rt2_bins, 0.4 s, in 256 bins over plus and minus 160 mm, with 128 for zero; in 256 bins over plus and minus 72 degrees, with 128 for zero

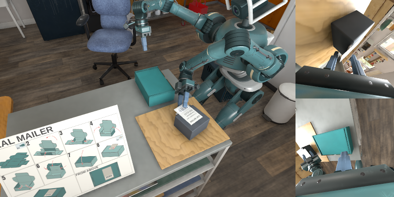R 505 -203 205, 0 31 -95, -5 -95 -31, 0. L 474 172 88, 52 74 -43, -11 55 83, 40. Base. Camera 874 643 757, -29 -63 -72, -91 41 0

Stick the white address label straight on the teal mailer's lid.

0 128 128 128 128 128 128 254 128 128 128 128 128 128 204 128 128 128
